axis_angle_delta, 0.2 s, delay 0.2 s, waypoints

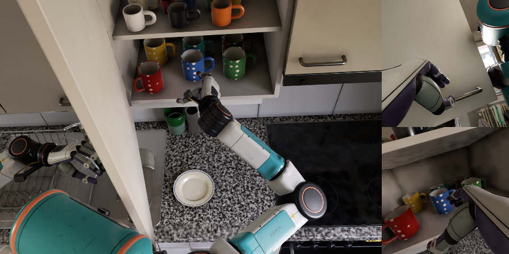R 595 -163 585, 55 65 -52, 82 -55 17, 93, tips 15 -10 122, 21 103 119, 4 105 123, -13 105 119, -28 102 98. L 274 78 599, -41 -76 -51, -14 60 -79, 29, tips 15 -26 122, 21 -69 123, 4 -70 123, -13 -69 119, -27 -73 108. Camera -185 -243 1362, 62 8 -78, 2 -100 -8

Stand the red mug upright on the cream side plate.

right position: 1.8 4.2 -0.5; rotation: 0.86 0.27 -0.44 7.9; thumb: 0.0 0.0 0.0; index: 0.0 0.0 0.0; middle: 0.0 0.0 0.0; ring: 0.0 0.0 0.0; little: 0.0 0.0 0.0
left position: 0.1 0.2 0.2; rotation: -0.53 0.53 -0.67 0.1; gripper: 2.9; thumb: 0.0 0.0 0.0; index: 0.0 0.0 0.0; middle: 0.0 0.0 0.0; ring: -0.1 0.1 0.0; little: 0.0 0.1 0.0
